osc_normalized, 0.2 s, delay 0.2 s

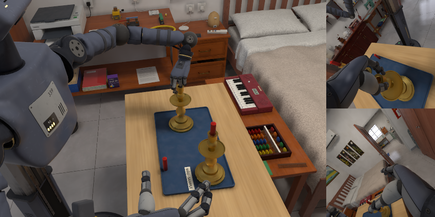R 520 -209 557, 6 98 -19, 100 -6 -2, 96, tips 15 -12 123, 21 106 124, 4 106 125, -13 107 122, -28 104 102. L 387 519 243, 0 0 -100, 27 96 0, 28, tips 19 -24 125, 23 -59 125, 6 -74 125, -10 -40 66, -21 -39 59. Camera 591 -515 1005, -20 74 -64, 98 21 -6

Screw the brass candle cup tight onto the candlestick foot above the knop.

[0.000, 0.000, 0.000, 0.000, 0.000, 0.000, -1.00, 0.000, 0.000, 0.000, 0.000, 0.000, 0.000, 0.000, 0.000, 0.000, 0.000, 0.000, 0.000, 0.000, 0.000, 0.000, 0.003, 0.000, 0.000, -0.002, 0.000, -0.032, 0.53, -0.002, -0.009, -0.001, 0.000, 0.009, 0.000, 0.000, 0.000, 0.000, 0.000, 0.000, 0.000, 0.000, 0.000, 0.000]
